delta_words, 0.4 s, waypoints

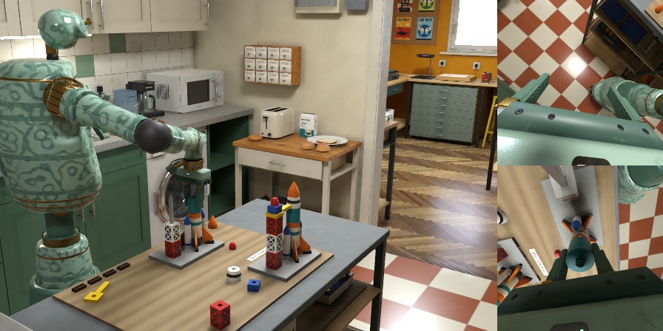R -178 591 1633, 0 100 0, -81 0 58, 42. L -610 488 2229, 50 87 -4, -8 0 -100, 110. Base. Camera 759, 0 27 96, 100 0 0

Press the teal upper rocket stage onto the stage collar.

R down 16 near 1 tipaway 0 close 10 L right 1 tipaway 0 B500500500
